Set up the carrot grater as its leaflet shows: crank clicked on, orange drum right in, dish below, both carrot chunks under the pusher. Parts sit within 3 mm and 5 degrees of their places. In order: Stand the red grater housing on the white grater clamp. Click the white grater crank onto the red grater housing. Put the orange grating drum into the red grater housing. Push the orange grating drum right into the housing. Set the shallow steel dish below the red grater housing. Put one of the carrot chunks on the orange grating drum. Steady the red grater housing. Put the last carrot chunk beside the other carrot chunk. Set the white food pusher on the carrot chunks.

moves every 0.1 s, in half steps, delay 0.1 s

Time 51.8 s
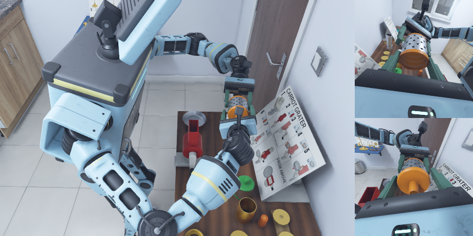C545 R557659420517518597594466489092e491669317 L557662424481515403402501519069e525663541

hold
hold
R496496480
R490490448
R486486415498500501500
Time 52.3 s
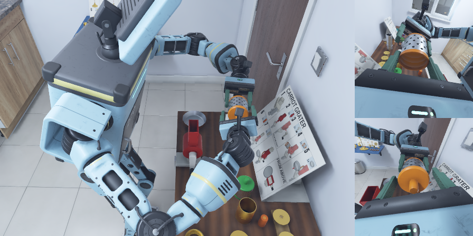C545 R556658415518518597594466489092e488669314 L557662424481515403402501519069e525663541

R482484400496500501500
R486490405488500503500 L495506515501500502500
R493502423474500504500 L487518548503498501500
R500510446465500505500 L478532575506496500500
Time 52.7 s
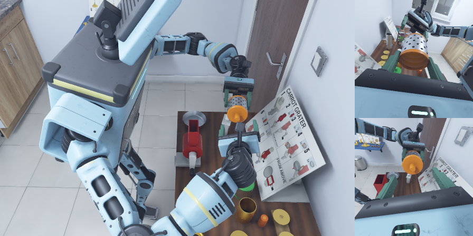C545 R553656396518524595594467491092e480666306 L556663426481515403402500519069e524663542

R503516464462500507500 L469542585508494499500e440490571
R506518472462500507490 L462554582508494499500e433490570
R507516469462500507500 L454562574508494499500e430492562
R507516469462500508488 L448568564508496499500e433494555
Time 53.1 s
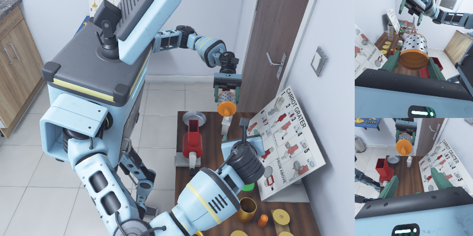C545 R554660387516554583596471501082e482654304 L548675446487522403401500513069e507661560

R505516470462500508500 L444572555508496499500e437492547
R505518470462500507492 L441576547507494501500e440490539
R505512470461500505500 L440576543506494500500
R504516468460500507490 L439580542508494499500
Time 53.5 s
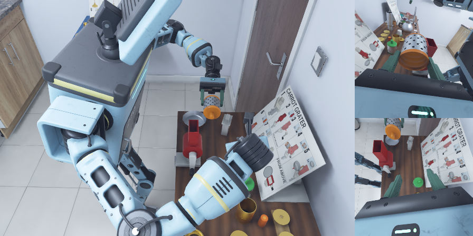C545 R555663380512576564597477509065e486646306 L535691457491527404400500509069e494659569

R504514468462500507500 L439580542509496501500
R504512468462500507490 L441578536509496501500
R504514468462500507500e521464520 L444576527508496499500
R506512467462500507500e522464522 L458568502506496500500
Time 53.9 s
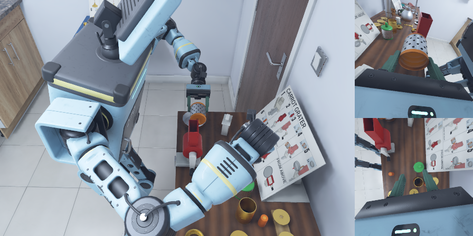C545 R556666374508590543598485514045e490641309 L523706464494532405400499506069e486657573

R504510468462500507500 L474552467
R504512466462500508500 L487538447
R506510465464500506500 L496526448
R503508471467500504500 L500516461
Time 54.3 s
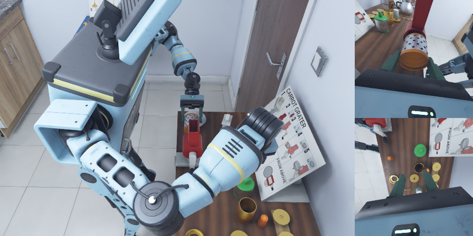C545 R557669366502599513598495517045e495633315 L518717456495534406400499505069e489665570

R503506480474500504500 L500506483
R502502488484500504500
L500498500
hold
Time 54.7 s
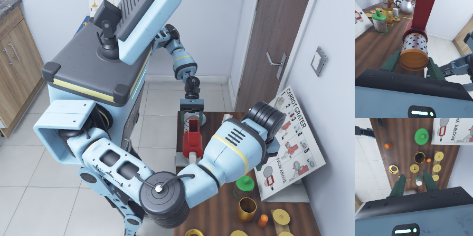C545 R557669363500600500599500517045e497631318 L518718453496534406400499504069e491667568

hold
hold
R500500500
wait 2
L501504487497498499500
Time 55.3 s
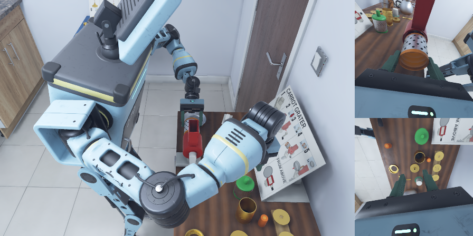C545 R557669363500600500598500517045e497631317 L518718453496534406400499505069e491667568

L502506471496496500500
L500504463
L500502463
L498502462
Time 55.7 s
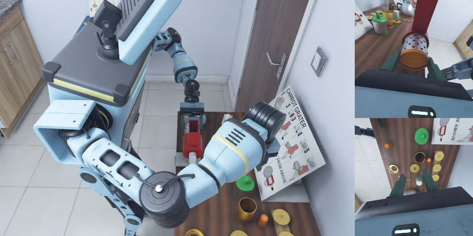C545 R557669363500600500599500517045e497631317 L518719446497532405400500503069e494671565

L498500462
L499500464
L498500468
L499500481
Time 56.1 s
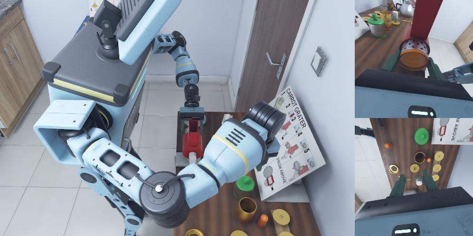C545 R558669363500600500598500517045e497631317 L518719438497532405400500503069e501673560

hold
hold
hold
hold
L500502500500500500517
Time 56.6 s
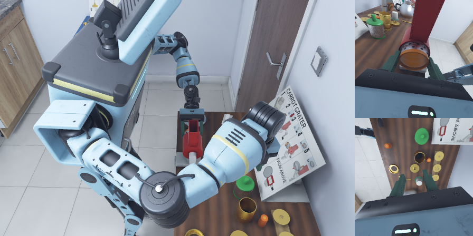C545 R557669363500600500598500517045e497631317 L518719438497532405400500503069e502673560

hold
hold
hold
L500502511
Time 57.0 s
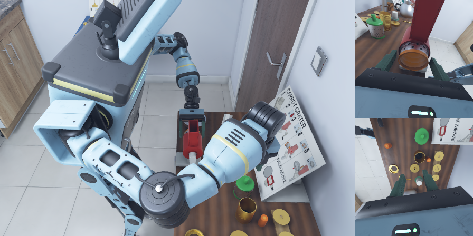C545 R557669363500600500598500517045e497631317 L518719438497532405400500503086e501673560

L501504530503500501500
L501506540e477484522
L501506536503502501500e480484519
L501504523
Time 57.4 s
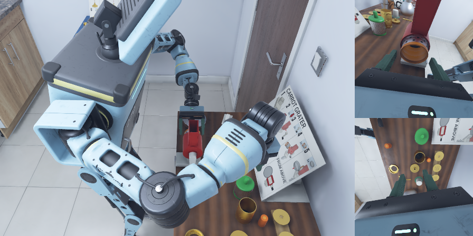C545 R557669363500600500598500517045e497631317 L518720444497534406400499503086e498671563

L500502511
hold
hold
L500500500500500500463
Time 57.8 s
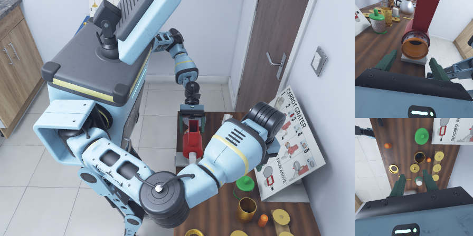C545 R558669363500600500599500517045e497631318 L518720446496534406400499503086e496670564

hold
hold
hold
hold
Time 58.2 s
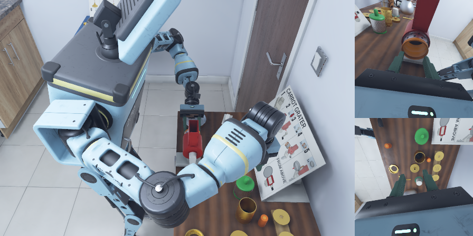C545 R557669363500600500598500517045e497631318 L518720446496534406400499503049e496670564

hold
L500500489
L500500468
L500498457
L500498461
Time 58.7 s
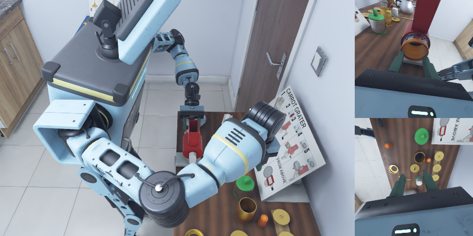C545 R557669363500600500598500517045e497631318 L518720442496534406400499503049e500672561

L499500470
L499500477
L499500486
L500500494
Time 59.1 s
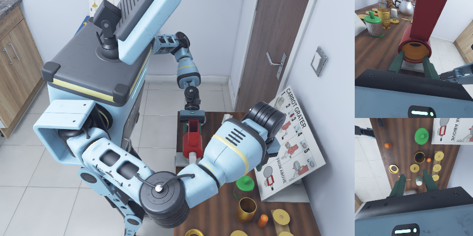C545 R557669363500600500598500517045e497631318 L518720436496534406400499503049e505672557

hold
hold
hold
hold
L503502535504500500500
